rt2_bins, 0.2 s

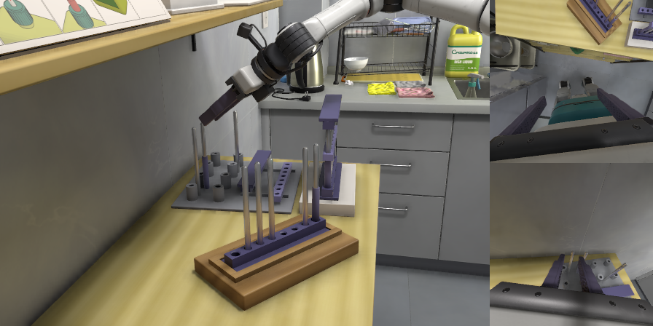R 647 -412 211, 67 -39 -63, -50 -87 0, 35. L 210 34 327, 0 0 -100, 0 -100 0, 128. Camera 600 650 493, -2 -94 -35, -100 4 -4

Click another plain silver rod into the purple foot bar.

0 138 118 125 127 127 129 186 128 128 128 128 128 128 0
